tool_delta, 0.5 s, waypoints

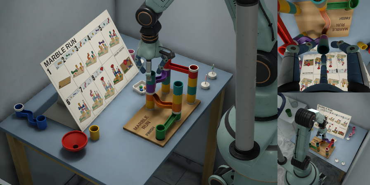R 34 1019 1308, 2 100 1, -92 2 -39, 46, tips 0 -32 146, 26 15 146, -26 15 146. Base. Camera 1202, -1 65 76, 100 1 0

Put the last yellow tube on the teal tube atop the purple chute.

R517572473499500494503t500500500i502501500m498501500 B500500500
